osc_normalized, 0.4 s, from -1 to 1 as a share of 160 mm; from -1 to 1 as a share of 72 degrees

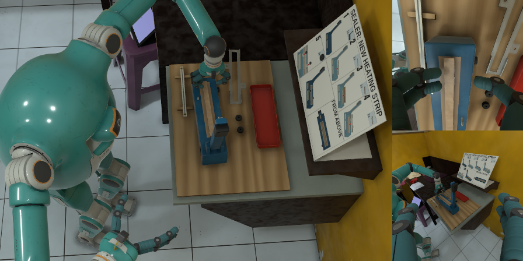R 412 -277 547, 24 93 -30, 97 -26 -4, 126, tips 0 -75 146, 12 74 147, -12 74 147. L 357 391 109, -3 -1 -100, 90 44 -3, 46, tips 0 33 130, 12 -31 131, -12 -31 131. Base. Camera 634 -633 1816, -14 43 -89, 94 34 2

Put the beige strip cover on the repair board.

[0.000, 0.000, 0.000, 0.000, 0.000, 0.000, -1.00, 0.000, 0.000, 0.000, 0.000, 0.000, 0.000, 0.000, 0.000, 0.000, -0.047, -0.089, -0.009, -0.003, 0.004, 0.012, 0.26, 0.000, 0.000, 0.000, 0.000, 0.000, 0.000, 0.000, 0.000, 0.000, 0.000, 0.000, 0.000]
